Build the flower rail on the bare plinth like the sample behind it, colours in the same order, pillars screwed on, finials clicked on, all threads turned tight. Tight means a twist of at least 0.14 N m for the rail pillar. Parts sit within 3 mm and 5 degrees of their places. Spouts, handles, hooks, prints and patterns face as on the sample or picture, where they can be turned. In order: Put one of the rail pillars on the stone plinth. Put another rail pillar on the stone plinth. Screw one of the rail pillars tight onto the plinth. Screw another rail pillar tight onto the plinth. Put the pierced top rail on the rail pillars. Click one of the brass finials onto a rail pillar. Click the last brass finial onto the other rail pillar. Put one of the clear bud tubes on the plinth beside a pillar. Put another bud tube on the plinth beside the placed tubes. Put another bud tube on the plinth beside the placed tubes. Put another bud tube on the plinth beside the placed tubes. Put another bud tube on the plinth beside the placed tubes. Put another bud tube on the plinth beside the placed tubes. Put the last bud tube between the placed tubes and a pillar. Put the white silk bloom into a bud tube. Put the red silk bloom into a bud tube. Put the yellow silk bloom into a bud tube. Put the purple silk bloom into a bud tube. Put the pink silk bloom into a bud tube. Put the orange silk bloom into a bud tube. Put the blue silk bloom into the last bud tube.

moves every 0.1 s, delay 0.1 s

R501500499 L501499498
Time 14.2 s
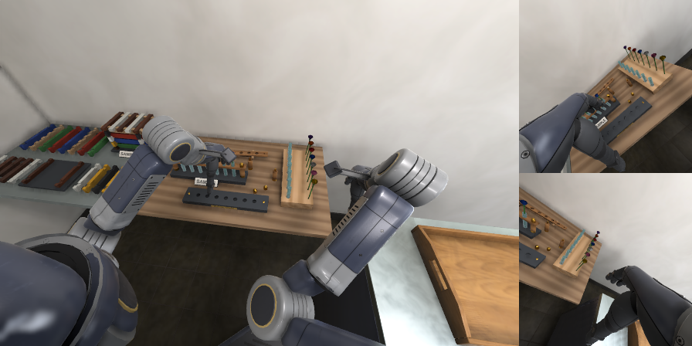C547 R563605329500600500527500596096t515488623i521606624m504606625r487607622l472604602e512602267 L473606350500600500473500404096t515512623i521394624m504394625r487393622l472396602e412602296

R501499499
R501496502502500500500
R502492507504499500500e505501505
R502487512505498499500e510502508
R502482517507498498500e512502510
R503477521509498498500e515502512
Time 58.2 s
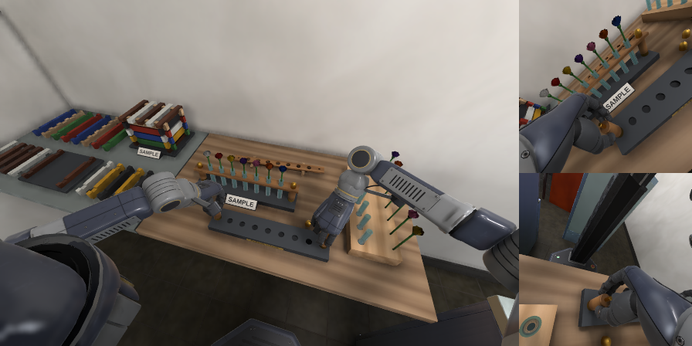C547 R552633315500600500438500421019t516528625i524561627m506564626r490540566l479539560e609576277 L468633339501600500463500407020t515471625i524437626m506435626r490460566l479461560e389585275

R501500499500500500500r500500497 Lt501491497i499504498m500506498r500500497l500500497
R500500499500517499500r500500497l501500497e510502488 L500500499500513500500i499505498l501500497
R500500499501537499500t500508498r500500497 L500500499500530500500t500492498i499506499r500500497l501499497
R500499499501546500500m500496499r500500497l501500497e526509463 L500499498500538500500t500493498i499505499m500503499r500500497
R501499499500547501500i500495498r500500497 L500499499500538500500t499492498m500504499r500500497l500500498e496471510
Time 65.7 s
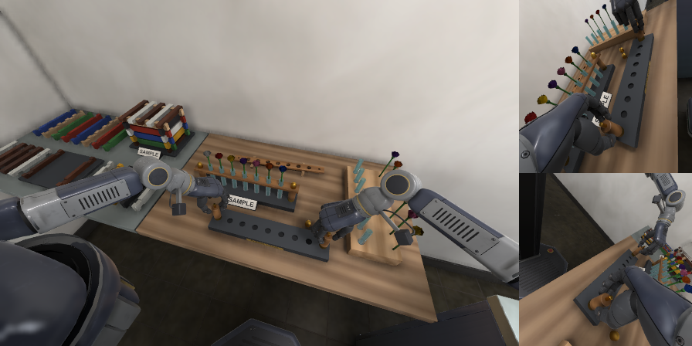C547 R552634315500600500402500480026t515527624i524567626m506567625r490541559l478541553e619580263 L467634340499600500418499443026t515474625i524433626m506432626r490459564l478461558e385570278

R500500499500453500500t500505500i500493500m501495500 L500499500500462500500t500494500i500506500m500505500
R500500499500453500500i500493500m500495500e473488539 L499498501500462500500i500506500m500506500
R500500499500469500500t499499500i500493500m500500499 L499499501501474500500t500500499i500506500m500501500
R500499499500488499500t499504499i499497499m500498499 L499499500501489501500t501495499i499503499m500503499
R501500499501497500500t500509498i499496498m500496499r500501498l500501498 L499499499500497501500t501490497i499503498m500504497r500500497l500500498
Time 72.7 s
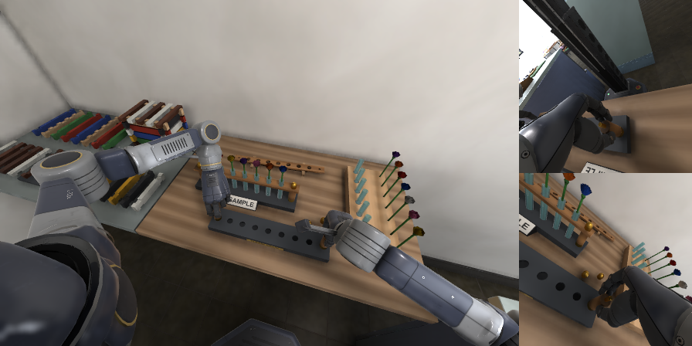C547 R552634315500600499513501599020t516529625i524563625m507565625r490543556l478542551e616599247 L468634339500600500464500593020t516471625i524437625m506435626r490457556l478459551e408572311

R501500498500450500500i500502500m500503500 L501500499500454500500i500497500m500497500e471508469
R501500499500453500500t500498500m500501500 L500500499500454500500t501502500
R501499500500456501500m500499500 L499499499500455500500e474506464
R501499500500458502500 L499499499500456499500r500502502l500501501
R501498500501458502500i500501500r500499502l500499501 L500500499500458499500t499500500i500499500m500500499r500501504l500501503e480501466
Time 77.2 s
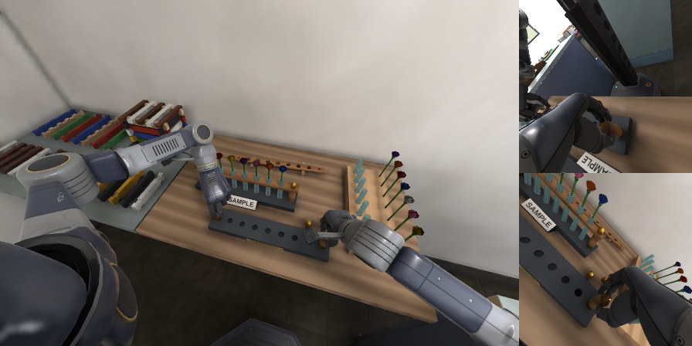C547 R552634315501600500489501599022t516528625i525565626m507565626r490543556l478542551e620595243 L468634340500600500444500583022t515472625i523436625m506435625r489457556l478458551e404571308

R500499499500454501500 L500500499500454500500e472507465
R500499499500457501500i500501500e513468503 L500500499500455499500
R501499500500459501500 L500499499500457499500r500502504l501502503
R500498500501458501500 L500499499500459500500r500501503l500501503e481498468
R500498500501457501500 L500499499500460500500r500502506l501502505
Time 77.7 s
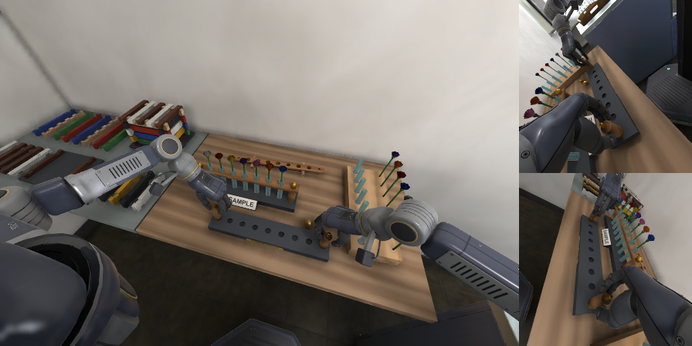C547 R552634315501600499419501559026t516526625i525567626m506567625r490543556l478542551e626580245 L468634340500600500401500513026t516474625i523433625m506432626r490458558l478459553e391573289

R500499500500457501500 L500499499500461500500l500501503
R499500499500458501500i499501500r500498503l500499501 L500500499500462500500r500500504l500500503e489483482
R500500499500459501500r500497504l501498505 L500500499500463500500r500500502l500500502e493482489
R500499499500458500500r500498506l500499504 L500499498500464500500r500500502e497506487
R500499499500456500500t499503500i500496500m500498500r500499507l501499507 L501499498500464500500t499496500i500502500m500502500r500501503l501501502e502535484
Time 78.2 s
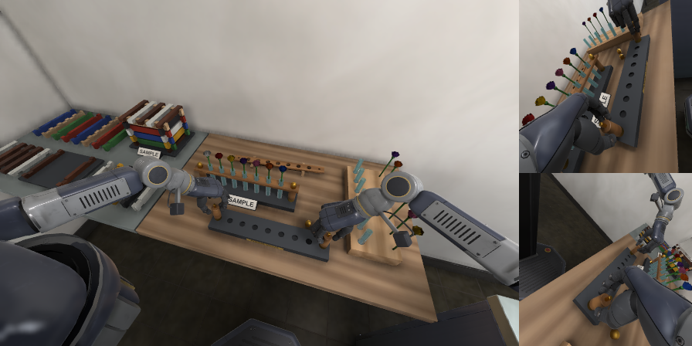C547 R552634315500600500401500484027t516526625i524567626m506567625r490540560l478540554e619580262 L467634340500600499416499445026t516474625i523433625m506432626r490459564l478460558e385569278

R500500499500453500500t499506500i500493500m500495500 L500499500500462500500t499493500i500505500m500506500e508545488
R500500500500452500500i500493500m500495500 L500499501501460500500t500493499
R500500499500465500500t500501500i500493500m500495500 L499499501501471501500t500493499i500505500m500500499
R500499499500484500500t500504499i499497499m500499499 L499499500501486501500i500502499m500503498
Rt500509498i499496498m500498499r500501499l500500498 L500499500t502490497i499503499m500504498r500500498l500500498
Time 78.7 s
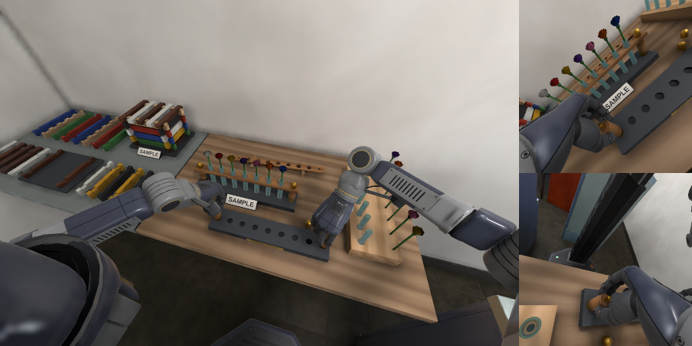C547 R552634315499600499438499421019t515528625i524561627m506562626r490540566l479539560e609576277 L468634339500600500462500407019t514470625i524437626m506435625r490460566l479461560e390587275

Rt500513496i499495497m500497498r500500497 Lt502489497m500505499r500500497l501500497
R501500499501514499500i499494498l501500497e509499491 L500499500500511500500i499504499m500504499
R500500499501533499500t501511497i499493498m500495498r500500497 L500500499500527500500t502489497r500500497l501499497
R500499498500545500500r500500497l501501497 L500500499500536500500r500500497
R501499499500548501500r500500497e524511460 L500499499500537500500t499489497i499505498l500500498
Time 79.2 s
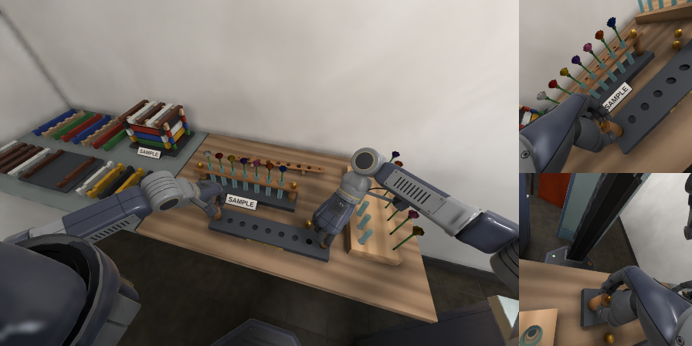C547 R552634315501600500417501444017t514530624i524561626m507563625r490540562l479539557e615579269 L468634340499600500441500419018t517469625i523436626m506437625r490460562l479460556e386577276

R501499499501546501500 L501499499500536500500r500500497l500500498
R501499499501543500500r500501497l500500498e518504463 L501499499500536499500t496490497l500500498
R501499499500543500500 L501499499500538499500
R501500499500545500500e513497468 L500499500500541499500t494490497i500505499r500499498l500499498
R501500499500546500500t503511497r500501498l500501498 L500499500500544500500
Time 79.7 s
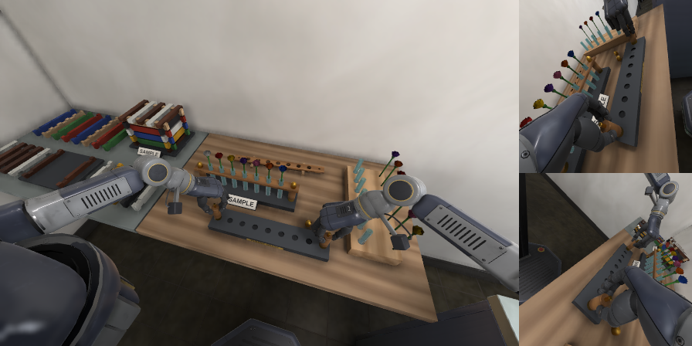C547 R552634315500600500403500525017t514530624i525561626m507563625r490541558l479540553e625580249 L468634340500600500403500475017t519468625i523436625m506436625r490460559l479460553e388573284

R501500499500545500500e501517474 L501499499500544500500t493490497r500499498
R501500499500544500500t506511498e490538478 L501499500501544500500
R502499501500543499500t505509498i498496499m499493498r499501499l500501499 L501499500500544500500i500503499m500505498r500499499l500499499
R503500502500543499500t504507499i499498500m499493498e484530497 L501499501500544500500e527495537
R504500502501545499500m499491497 L502499501500544500500
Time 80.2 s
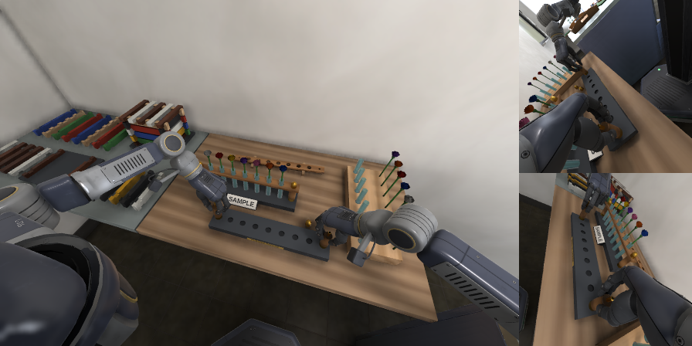C547 R551633315500600499452500588015t517533624i524558625m507566626r490542556l478542551e621594240 L468634340500600500416500554014t519467624i523440624m506436625r490459556l478459551e400574302

R504500500501538499500t500508498i499497499m499490496r500501500 L502499501501535500500t492493497r499498499
R504500500501521499500m499491496 L503499500500518501500
Rt500510497i499497499m499490497 L503498499500506501500
Le502497503
Lt495494498
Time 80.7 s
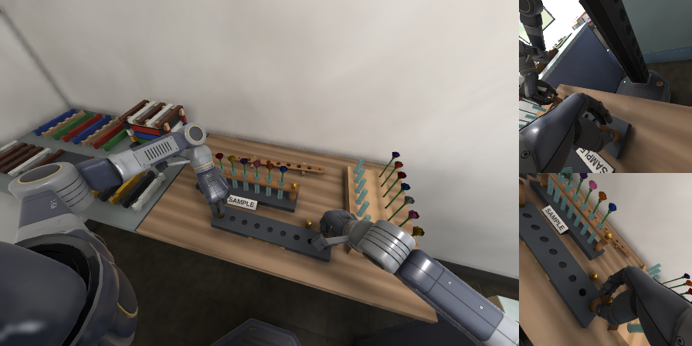C547 R552634315500600501493499600015t516531625i524558625m506565626r490543556l478542551e615603242 L468634340500600499444501583011t517465624i524441624m506438624r489457556l478458551e406573309

hold
R503500499499495500500t500506499i500499500m500495498 L502499499501495500500t497497499m500501500
R503500499499486500500t500501500i500499500m500499500 L502499499501486500500t500499500m500501500
R502499499500482500500t500499500i500501500m500501500e513483495 L502498498501482501500t500501500i500498500m500499500e489502488
R502499499500485499500t499497500i500503500m500503500 L501498499500485501500t500503500i500497500m500498500
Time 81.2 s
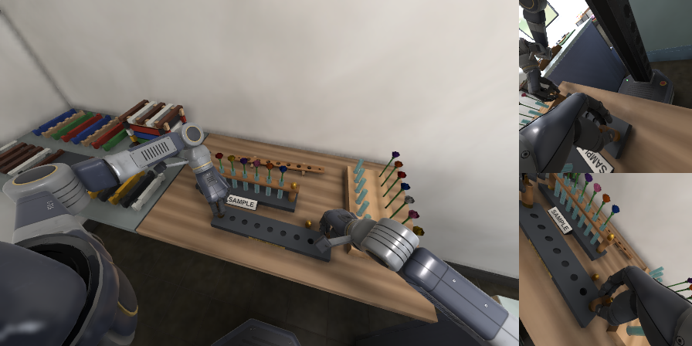C547 R552634315499600500481500598016t517530625i524558626m506565627r490543556l478542551e618599240 L468634340501600500434501575013t517467624i524440624m506438625r489457556l478458551e403574306

R502499499500490500500t499496500i500504500m500504500 L500497499500490500500t499503499i500496500m500496499
R501498499500495500500t499493499i500510499m500506499r500499502l500499501 Lt499508500i500492501m500493500r500501502l500501501
R500496499t499492499i500515499m500507499l501498503 L500496499t499510500i500491501m500491500r500502504l500502504
R500492499i500511500m500504499r500498506l501497504 L500492499t499509501i500492501m500494501r501503505l501503504
R500486499t499497500i500505500r500499504l501499505 L500486499r500501506l501501505
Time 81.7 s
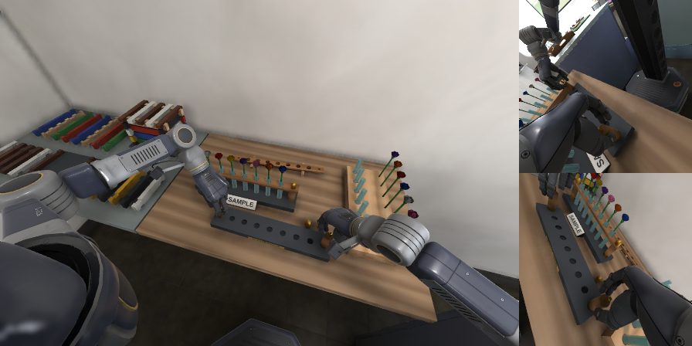C547 R552633315500600500469500595032t516523624i524569625m506572626r490542558l478541552e620596240 L468633340501600500425500567029t516474624i524432625m506430625r490458558l478459552e401574304

R500479499i500500501 L500479499r500500504e499487503
R500477499i500499500r500500502l500499502 L500477499i500499500r500499503l501500503
R500480499r500500502l500500502 L499480499r500500502
R500486499r500500502 L500486498r500500502l500500502
R500493499r500500502l501500502 L500493498
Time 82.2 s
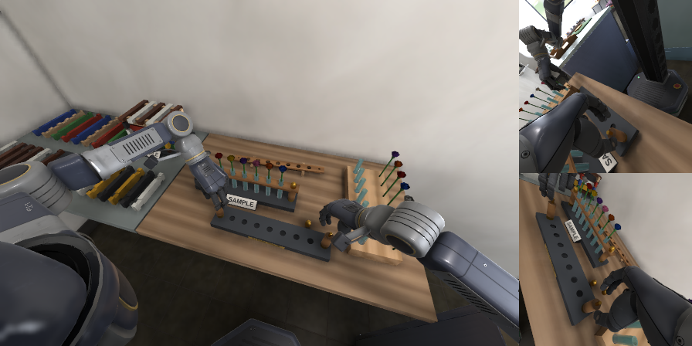C547 R552622315500600500469500595038t515520624i524573625m506573625r490541563l478539558e621591245 L468622340500600500426500567038t515480625i524427625m506427625r490459564l479461558e400568304

Rr500500502 Lr500501501l500500501
Rl500500501
Rr500499501
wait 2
R501504499 L503504503t500498500m500501500
R502510499t500505499i500498500m500497499r500500499l501500499 L506509506t500493499i500502500m500503499r500500499l501500499
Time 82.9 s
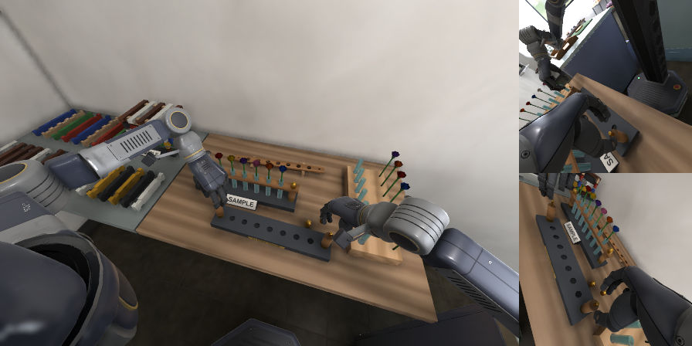C547 R552621315500600500469500595038t515520624i524573625m506573625r490540566l478539560e621592245 L468621340500600500426500567038t515480625i524427625m506427625r490460566l478461559e400568305

R503516500t500503500i500497500m500497500r500501500l501500500e499505492 L506515506t499496500i500503500m500503500r500500501l501500500
R502519500i500499500m500499500e499506491 L503519504t500497500i500501500r500499500
R501519499t500505500i499497500m500497500r500500498l500500499 L501519501t500494499i500503500m500503500r500499498l500500499
R500517498t499500500i499500500m500499500r500499500l499500500 L501517499t500501500i500501500m500501500r500500501l500500501
R500512499t500504499i500497499m500497499r500500499l500500499 L500511499i500501500r500501501l500500501
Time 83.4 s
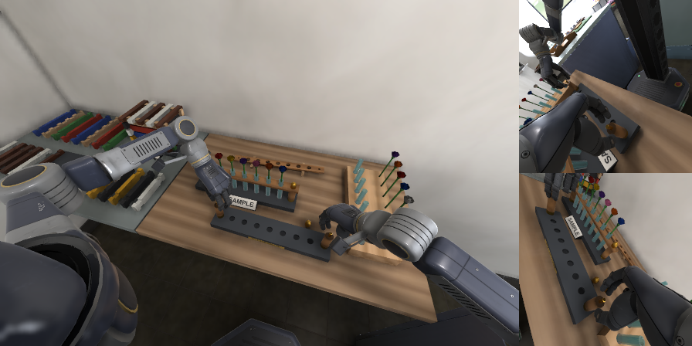C547 R553631315500600500469500595030t515525624i523570625m506570625r490540565l479539559e620596240 L470631342500600500426500567027t515472624i524430625m506431625r490459565l479461559e403573306

R500507499t500501500i501500500m501500500r500500501l500500501 L500506499l500500501
Rt500505500i500498500m500498500r500501499l501500499
Rt500507499i500497500m500497500r500500497l501500497 L500501499
Rt500497501i500500501m500501501r500500501l500500501
Rl500500502 L500499499
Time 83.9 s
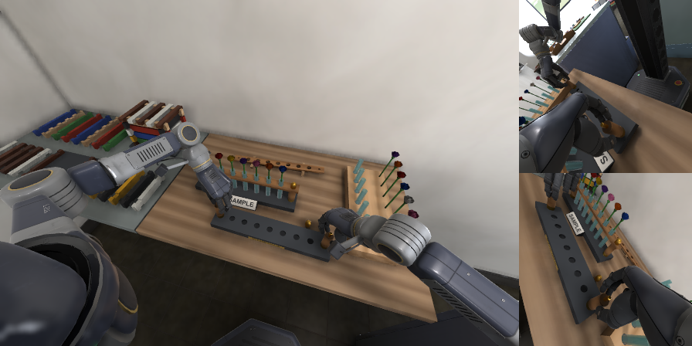C547 R553634315500600500469500595023t515529624i524567625m506567625r490540563l479539557e620597239 L470634342500600500426500567030t515476624i524431625m506431625r490460566l479461560e403575306

Rt500494500i500502500l500500502 Le501495503
Rt500498500
hold
Rm500499499 L500499499500499500500t500499500
R500500499500496500500t500505499i500498500m500497499r500500499l500500499 L500500499500496500500t500495499i500502499m500502499r500500499l500500499
